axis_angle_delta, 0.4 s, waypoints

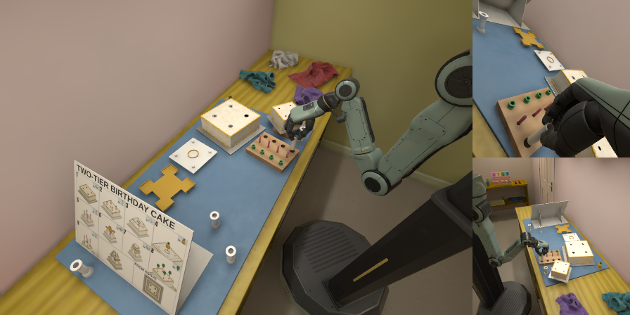R 396 179 130, 3 2 -100, 50 87 3, 8, tips 20 42 148, 30 70 150, 8 67 150, -13 49 72. Base. Camera -168 654 790, 62 -23 -75, -35 -94 -1

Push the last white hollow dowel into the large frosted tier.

position: 4.4 2.8 3.8; rotation: 0.43 -0.85 -0.30 4.7; gripper: 0.0; thumb: 0.2 2.3 -0.9; index: -0.2 -1.3 -0.5; middle: -0.1 -1.3 -0.6; ring: 0.0 0.1 -0.4
base: 0.0 0.0 0.0
